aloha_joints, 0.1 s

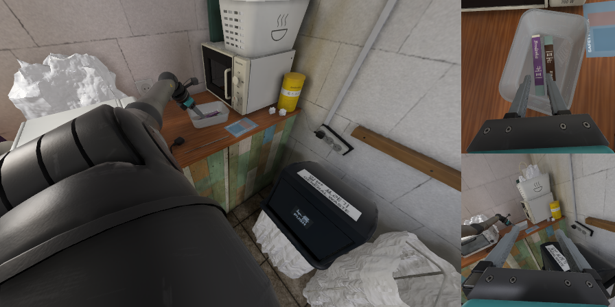R joints 14 49 -4 122 -65 50 -22, 395 -87 1096, 36 93 -7, 84 -35 -40, 80. L joints 13 64 22 40 -112 67 -51, 335 700 857, 51 12 -85, 13 -99 -7, 31. Torso joints 230. Camera 58 65 1281, 41 56 -72, 81 -59 0
[0.227, 1.122, 0.386, 0.699, -1.958, 1.174, -0.882, 0.39, 0.237, 0.864, -0.068, 2.125, -1.142, 0.872, -0.381, 1.00, 0.230]

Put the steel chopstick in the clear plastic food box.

[0.209, 1.129, 0.398, 0.718, -1.949, 1.187, -0.878, 0.39, 0.236, 0.864, -0.067, 2.125, -1.141, 0.872, -0.381, 1.00, 0.230]
